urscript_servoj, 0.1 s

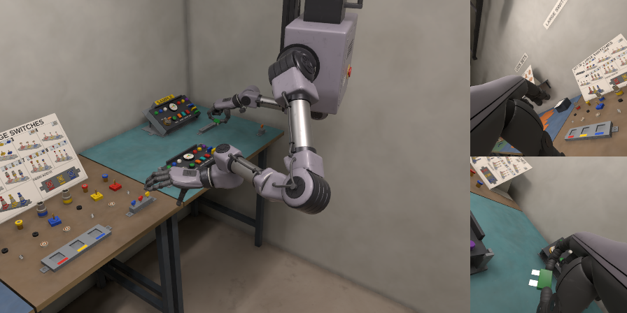R joints -6 22 100 25 -37 -11, 516 -379 129, 36 -4 -93, 92 20 34, 14, tips 15 26 108, 22 64 110, 5 45 63, -12 43 56, -28 40 51. L joints -38 49 136 141 53 -96, 379 374 228, 60 22 -77, -72 -26 -64, 96, tips 15 12 123, 26 -105 124, 5 -106 125, -16 -106 122, -40 -102 103. Torso joints 605. Base. Camera -202 1332 981, 30 -82 -49, -94 -35 1
servoj([-0.0975, 0.3875, 1.7499, 0.4363, -0.6412, -0.1920]) # right
rq_move(219) # right
set_thumb([0.015, 0.026, 0.108]) # right
set_index([0.022, 0.064, 0.110]) # right
set_middle([0.005, 0.045, 0.063]) # right
set_ring([-0.012, 0.043, 0.056]) # right
set_little([-0.028, 0.040, 0.051]) # right
servoj([-0.6650, 0.8561, 2.3819, 2.4543, 0.9312, -1.6774]) # left
rq_move(0) # left
set_thumb([0.015, 0.012, 0.123]) # left
set_index([0.026, -0.105, 0.124]) # left
set_middle([0.005, -0.106, 0.125]) # left
set_ring([-0.016, -0.106, 0.122]) # left
set_little([-0.040, -0.102, 0.103]) # left
set_torso([0.605])
set_base([0.000, 0.000, 0.0000])

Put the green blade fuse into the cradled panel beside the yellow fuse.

servoj([-0.1302, 0.3710, 1.7945, 0.5393, -0.6192, -0.4231]) # right
rq_move(255) # right
set_thumb([0.017, 0.037, 0.104]) # right
set_index([0.021, 0.051, 0.103]) # right
set_little([-0.027, 0.040, 0.051]) # right
servoj([-0.6659, 0.8568, 2.3820, 2.4536, 0.9312, -1.6759]) # left
